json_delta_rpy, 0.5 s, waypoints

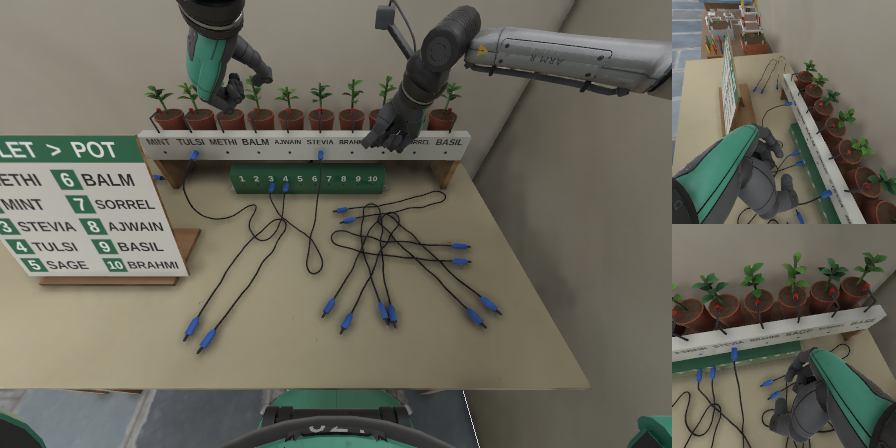R 567 -64 219, -13 59 -80, 77 -44 -46, 14, tips 17 27 107, 17 68 108, 6 44 74, -10 40 66, -21 39 60. L 546 140 338, 57 -33 -75, -5 -93 37, 14, tips 17 -27 106, 18 -67 107, 6 -43 74, -10 -40 66, -22 -39 59. Base. Head 0 43. Camera 136 1 491, 64 0 -77, 0 -100 0

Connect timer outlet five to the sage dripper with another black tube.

{"right": {"position": {"x": 11.8, "y": 2.7, "z": -67.4}, "rotation": {"roll": -0.6, "pitch": -13.2, "yaw": 27.8}, "thumb": {"thumb_x": 0.0, "thumb_y": -0.4, "thumb_z": 0.2}, "index": {"index_x": -0.3, "index_y": 0.5, "index_z": 0.0}, "middle": {"middle_x": 0.0, "middle_y": 0.2, "middle_z": 0.0}, "ring": {"ring_x": -0.1, "ring_y": 0.8, "ring_z": -0.7}, "little": {"little_x": -0.5, "little_y": 0.0, "little_z": -0.5}}, "left": {"position": {"x": -0.4, "y": 4.1, "z": 0.7}, "rotation": {"roll": 1.2, "pitch": -1.4, "yaw": 0.6}, "thumb": {"thumb_x": 0.0, "thumb_y": 0.3, "thumb_z": -0.2}, "index": {"index_x": 0.0, "index_y": 0.2, "index_z": -0.1}, "middle": {"middle_x": -0.1, "middle_y": -0.2, "middle_z": -0.5}, "ring": {"ring_x": 0.0, "ring_y": 0.1, "ring_z": 0.0}, "little": {"little_x": 0.4, "little_y": -0.1, "little_z": -0.2}}}
